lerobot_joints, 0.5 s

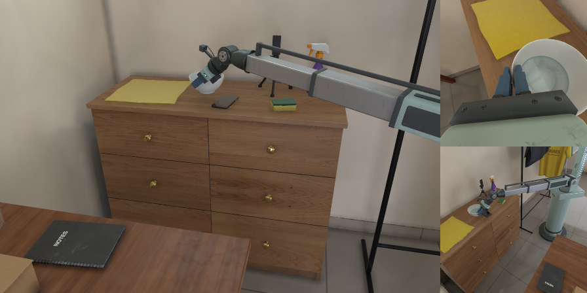R joints 72 96 241 241 3 -45 164, 419 -1084 196, 28 -72 -64, -86 -48 16, 12. Camera 1100 229 663, -46 -76 -46, -85 52 -2
{"j1.pos": 71.6, "j2.pos": 95.6, "j3.pos": 240.9, "j4.pos": 241.0, "j5.pos": 3.1, "j6.pos": -45.4, "j7.pos": 163.7, "grip.pos": 13}

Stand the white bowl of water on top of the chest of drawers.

{"j1.pos": 76.0, "j2.pos": 94.9, "j3.pos": 278.3, "j4.pos": 278.2, "j5.pos": 2.4, "j6.pos": -44.6, "j7.pos": 163.9, "grip.pos": 0}
